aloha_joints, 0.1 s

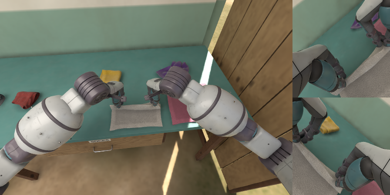R joints 49 36 -43 124 26 -87 40, 607 -89 883, -3 -1 -100, 97 24 -3, 0, tips 22 44 155, 31 63 155, 6 60 153. L joints 50 37 -44 124 26 -86 41, 607 83 884, -3 0 -100, -97 24 3, 0, tips 20 -49 154, 30 -69 155, 6 -66 155. Torso joints 492. Base. Head -6 52. Camera 183 -8 1451, 62 -6 -78, -10 -99 0
[0.878, 0.639, -0.766, 2.166, 0.460, -1.501, 0.724, 0.00, 0.020, -0.049, 0.154, 0.030, -0.069, 0.155, 0.006, -0.066, 0.155, 0.861, 0.635, -0.746, 2.167, 0.447, -1.510, 0.704, 0.00, 0.022, 0.044, 0.155, 0.031, 0.063, 0.155, 0.006, 0.060, 0.153, 0.492, 0.000, 0.000, 0.000, -0.101, 0.901]

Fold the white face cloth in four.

[0.849, 0.651, -0.771, 2.192, 0.442, -1.498, 0.736, 0.00, 0.024, -0.072, 0.146, 0.029, -0.054, 0.149, 0.006, -0.059, 0.151, 0.832, 0.644, -0.751, 2.192, 0.428, -1.507, 0.716, 0.00, 0.023, 0.069, 0.146, 0.029, 0.048, 0.149, 0.006, 0.056, 0.151, 0.492, 0.000, 0.000, 0.000, -0.100, 0.900]
